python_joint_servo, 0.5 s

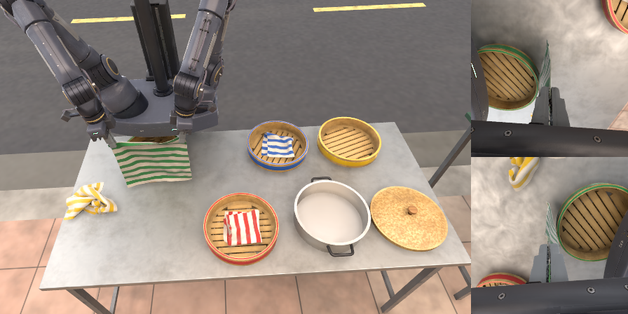R joints -9 14 9 123 160 -49 118, 342 -133 1017, 0 11 -99, -100 -6 0, 3. L joints -29 14 -14 125 -6 42 113, 337 104 1013, 2 -23 -97, 100 6 0, 2. Torso joints 565. Base. Camera 1113 254 1796, -65 3 -76, 7 100 -2
right.servo_j([-0.154, 0.241, 0.153, 2.151, 2.790, -0.859, 2.056])
right.gripper.move(0.003)
left.servo_j([-0.510, 0.247, -0.238, 2.190, -0.097, 0.730, 1.974])
left.gripper.move(0.002)
torso.move(0.565)
base.move(0.000, 0.000, 0.000)

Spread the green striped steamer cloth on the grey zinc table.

right.servo_j([-0.130, 0.384, 0.130, 2.031, 2.754, -0.830, 2.039])
left.servo_j([-0.433, 0.385, -0.235, 2.075, -0.055, 0.699, 1.879])
left.gripper.move(0.000)
